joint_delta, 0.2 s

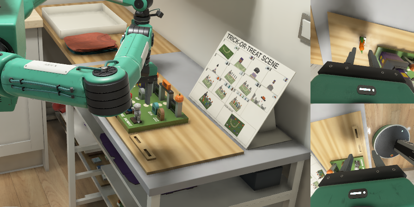R joints 100 42 -93 117 -82 89 -31, 499 -152 982, 0 0 -100, -97 -26 0, 60. L joints 105 64 -111 95 96 -82 46, 593 443 922, 0 0 -100, 29 -96 0, 39. Torso joints 579. Base. Camera 294 -1576 1709, 16 88 -45, 99 -16 5

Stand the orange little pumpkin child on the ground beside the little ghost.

R497500498501496497501500 L491500504496493505509500 T504 B500500500
